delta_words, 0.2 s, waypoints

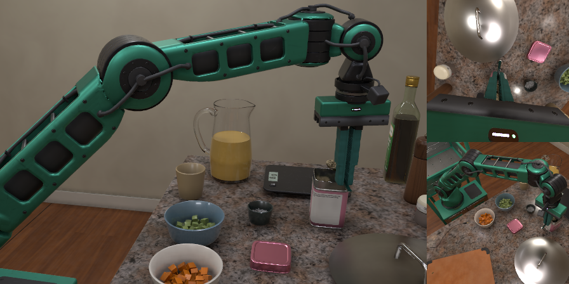R 268 352 771, 3 100 3, -100 3 -3, 7. Camera 491, 0 34 94, 100 -1 0

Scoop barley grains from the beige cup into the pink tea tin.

R right 2 up 1 near 1 tipnear 1 tipright 6 close 7
